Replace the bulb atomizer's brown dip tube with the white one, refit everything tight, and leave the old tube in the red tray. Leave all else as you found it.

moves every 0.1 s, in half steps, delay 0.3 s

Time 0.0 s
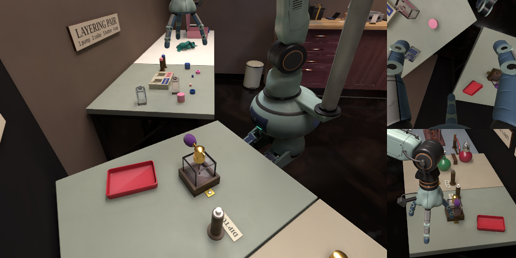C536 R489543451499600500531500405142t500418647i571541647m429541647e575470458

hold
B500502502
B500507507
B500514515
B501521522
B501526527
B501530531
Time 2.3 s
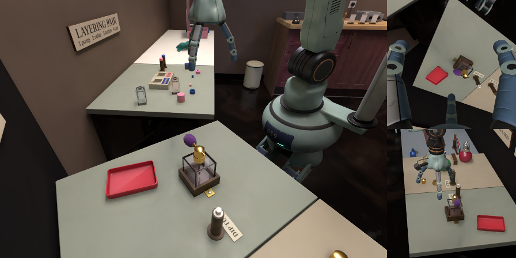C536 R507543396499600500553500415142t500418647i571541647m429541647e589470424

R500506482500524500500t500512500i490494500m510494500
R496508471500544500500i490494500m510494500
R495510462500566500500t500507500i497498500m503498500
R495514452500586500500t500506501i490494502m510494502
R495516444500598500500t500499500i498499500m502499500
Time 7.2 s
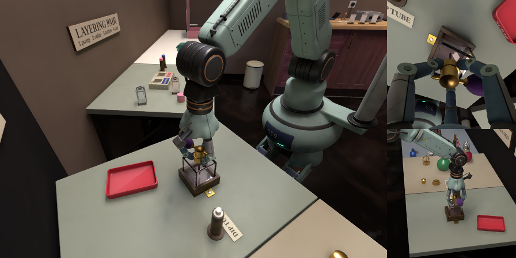C536 R502595350499600500441499581025t500477645i515509645m482508646e560489398

R500498500498390500500
R500498502500390498500
R502498502500392498500
R502498500500392500500
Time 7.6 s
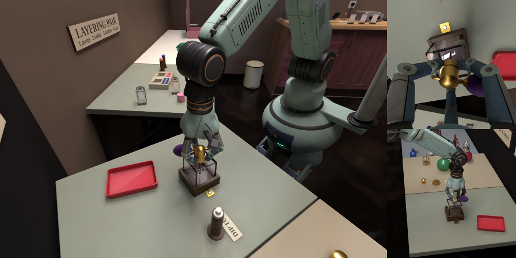C536 R502595349499600500400499502024t500477645i516510645m483508646e560489398

R502498500500390500500t500520490i473482480m531486478
R502498502500392498500
R500498502500390498500
R500498502500390500500
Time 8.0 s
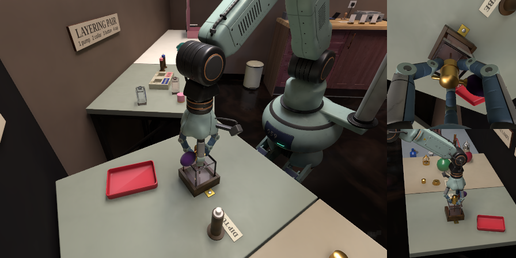C536 R502595349499600500430499428024t500477645i516510645m483509646e560489398

R500498502500390500500
R500498502502390500500
R498498500502392500500
R498498500500392500500
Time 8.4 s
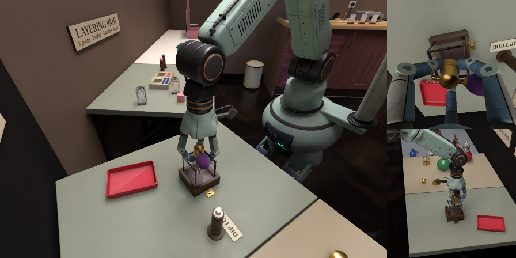C536 R502594349500600499506499400024t500477645i516509645m483509645e560489398

R500498502500390500500
R500498502500392502500
R498498500500390502500i472484480m529485480
R498498500500390500500
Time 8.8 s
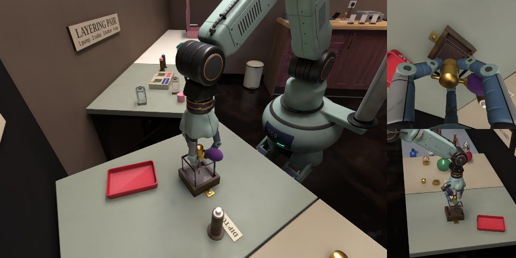C536 R502594349501600500577499436024t500476645i517508645m484509645e560489398

R498498500500396500500
R498498500500410502500
R500498500500434502500
R500498500500464500500
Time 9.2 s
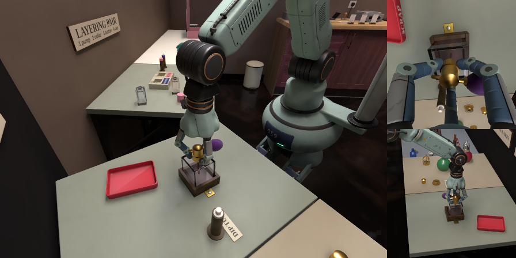C536 R502594350500600500599500513024t500476645i516509645m483509645e560489398

R498498500500488500500
hold
R500498500
Rt500516493i478487486m523489486
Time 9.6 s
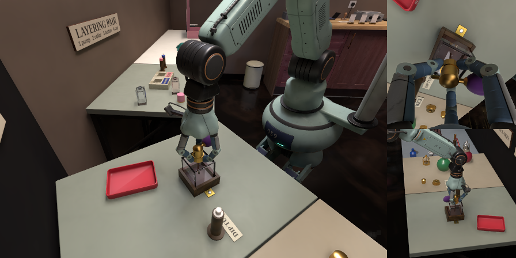C536 R502594350500600500586500551024t500476645i516509645m483509645e560489398

Rt500506498i492495496m508496496
R500496500t500499500i501500500m499500500
Rt500497500i502501500m498501500
R500496500t500495500i504502500m497502500
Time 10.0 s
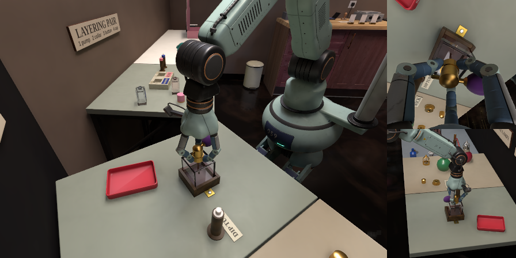C536 R502594350500600500586500551025t500476645i517509645m483509645e560489398

R500494500t500482500i519511500m483511500
R500490500t500471501i531519499m469519499
R500474500t500478501i525515500m474516500
R500456500t500489500i513508500m486508500
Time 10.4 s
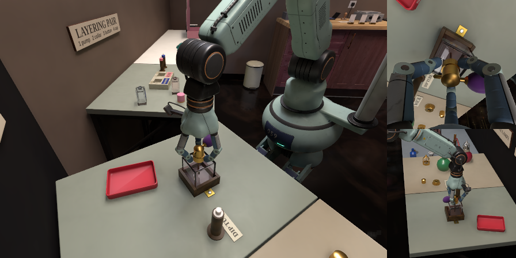C536 R502593350500600500586500551041t500468646i523512646m477513646e561489398

R500446500
R500446500500504500500
R500462500500526500500m501500500
R502484500500552500500
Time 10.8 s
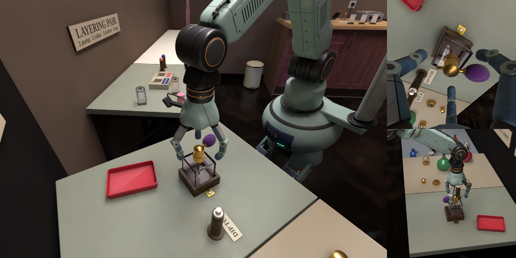C536 R502586350500600500586500551092t500446647i547527646m453527646e562487399

R500494500500580500500
R500500500500600500500
R500500500500610500500
R500500500500610500500
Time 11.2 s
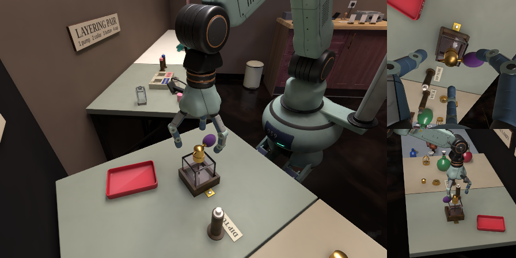C536 R502579350499600500597501526092t500446646i547527646m453527646e564485401

R498500500500612500500
R500500500500610500500
R500500500500610500500
R500500500500612500500
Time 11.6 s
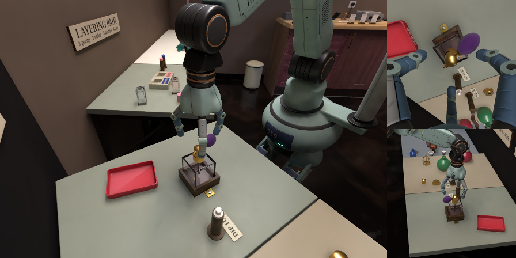C536 R502579350499600500579500438092t500446646i547527646m453527646e564485401

R500500500500612500500
R500500500500612500500
R500500500500610500500
R500500500500612500500
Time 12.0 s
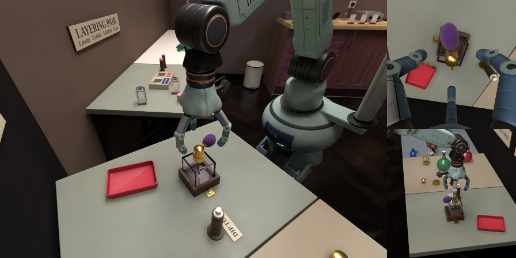C536 R502579350499600500507500400092t500446646i547527646m453527646e564485401

R500500500500612500500
R500500500500610500500
R500500500500610500500
R500500500500610500500
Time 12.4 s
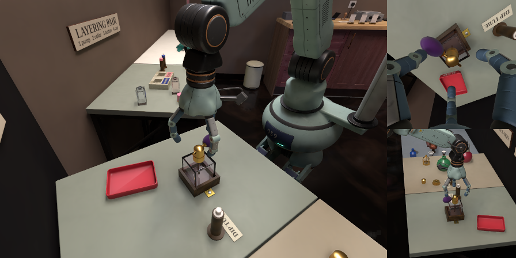C536 R502579350500600500430500428092t500446646i547527646m453527646e564485401

R500500500500612500500
R500500500500612500500
R500500500500610500500
R500500500500610500500
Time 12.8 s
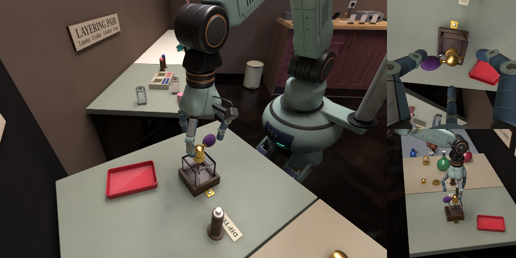C536 R502579350500600500400500493092t500446646i547527646m453527646e564485401

R500500500500610500500
R500500500502612502500
R500500500502610502500
R500500500500612500500
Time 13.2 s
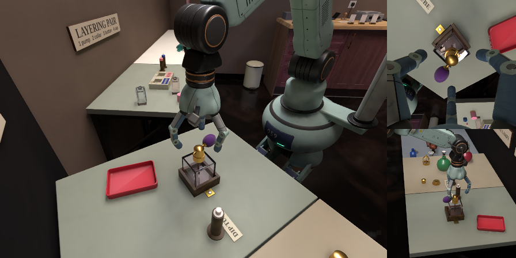C536 R502579350500600500429500570092t500446646i547527646m453527646e564485401

R500500500500610500500
R500500500500606500500
R500500500500590500500
R500500500500566500500
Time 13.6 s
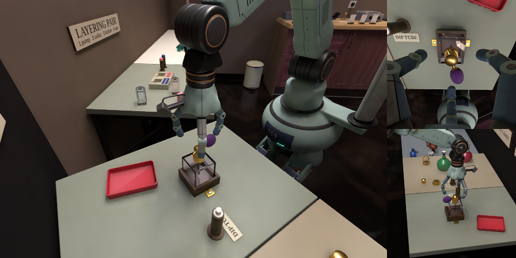C536 R502579350500600500514500599092t500446646i547527646m453527646e564485401

R500500500500538500500
hold
hold
hold
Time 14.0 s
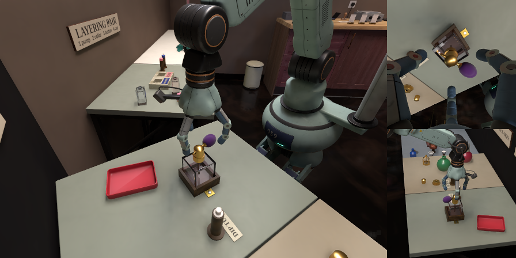C536 R502580350500600500561500579092t500446646i547527646m453527646e564485401

R500524500500506500500t500512500i489494500m511494500
R500548498500510500500
R500560498t500512500i489494500m510494500
R500558500t500512500i490494500m510494500
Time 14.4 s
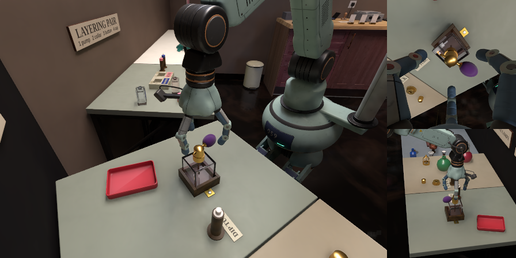C536 R502580350500600500562500578091t500447646i547527646m454527646e564485401

R500542502t500511500i490494500m510494500
R500526500t500512500i490494500m510494500
R500510500t500512500i490494500m510494500
Rt500512500i490494500m510494500
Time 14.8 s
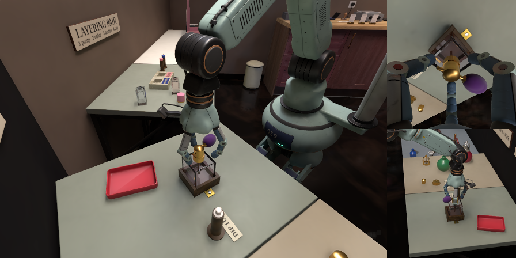C536 R502593350500600500565500576055t500466646i531518647m469518646e560489398

Rt500505500i491495500m510494500
R500500500500498500500t500499500i495497500m504497500
R500500500500484500500t500503499i497499499m503498499
R500500500500464500500t500510496i491495495m509495495
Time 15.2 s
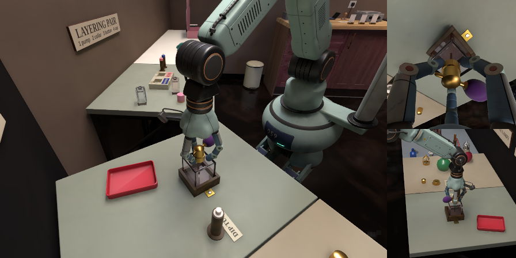C536 R502594350500600500565500576030t500478647i520511647m479512647e560489398

R500500500500432500500t500515494i484491491m516491491
R500500500500408500500t500515494i483489490m519490490
R500498500500398500500t500513495i486491492m517492492
R500498500500396500500t500514494i484489491m519492490
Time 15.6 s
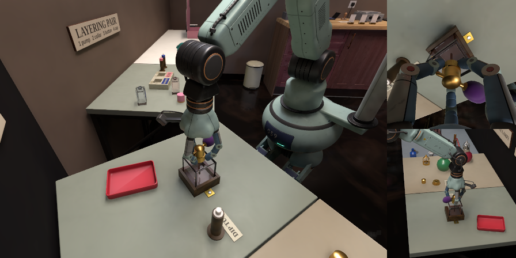C536 R502594349500600500541500591027t500479646i518511646m480510646e560489398

R500498500500394500500t500516493i482488490m521491489
R498498500500396500500t500517492i481487489m522490488
R498498502500394500500
R500498502500396500500t500516492
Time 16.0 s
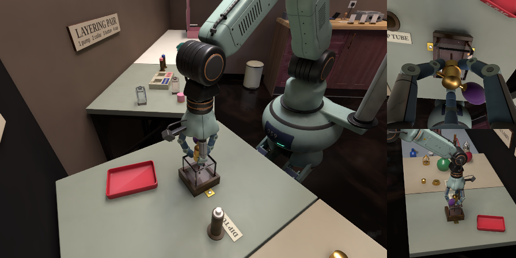C536 R502594349500600500465500594026t500480646i517511646m480510646e560489398

R500498500500396500500
R500498500500396498500
R500498500500396498500
R500498502500394500500
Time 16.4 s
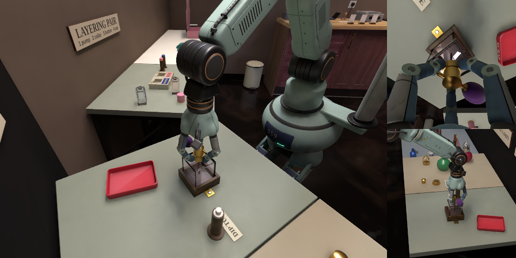C536 R502594349499600500413499550025t500480646i517511646m480510646e560489398

R500498502500394500500
R500498500500396500500
R500498500500396500500
R500498500500394500500
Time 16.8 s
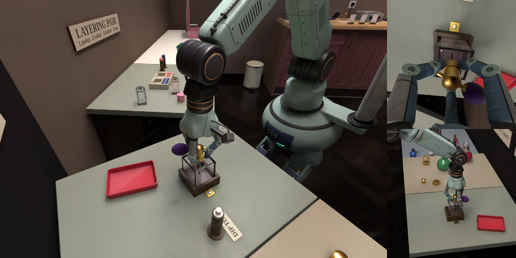C536 R502594350500600500407500463025t500480646i517511646m481511646e560489398

R500498500500396500500i482487489m522491488
R500498500500394500500
R500498500500394500500
R500498500500396500500
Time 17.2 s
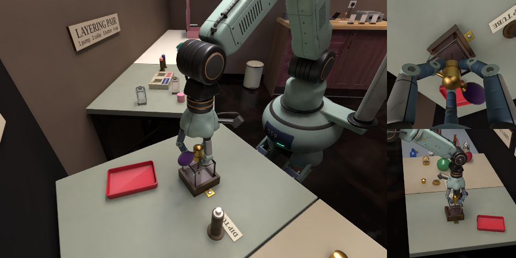C536 R502594349499600500460500408026t500480646i517511646m481511646e560489398

R500498500500396500500
R500498500500394500500
R500498500500394500500
R500498500500396500500
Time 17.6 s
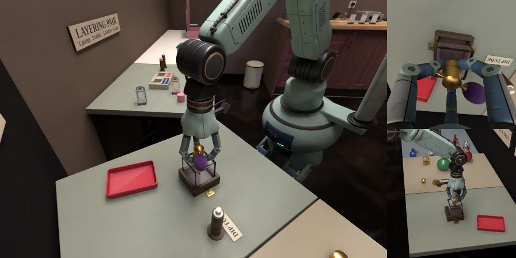C536 R502594349500600500528500404025t500480646i517511646m481511646e560489398

R500498500500394500500
R500498500500396500500
R500498500500394500500
R500496500500398500500
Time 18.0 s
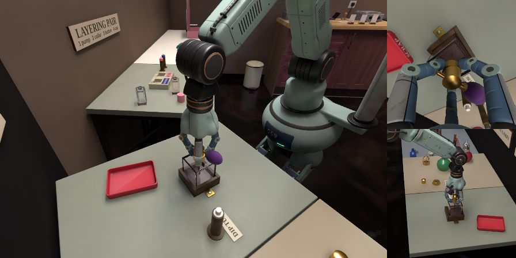C536 R502594349500600500592500462025t500480646i518511646m481511646e560489398

R500496500500414500500
R500498500500438500500
R500498500500466500500
R500498500500488500500
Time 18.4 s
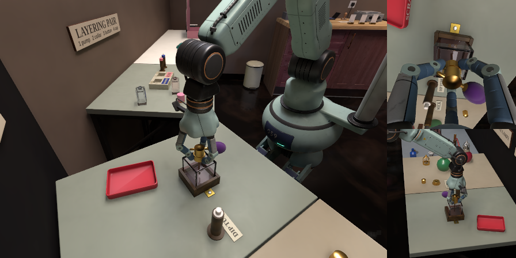C536 R502594349500600500596500527025t500480646i518511646m481511646e560489398

hold
hold
Rt500508496i490493495m512495495
R500496502t500501500i499500500m501500500
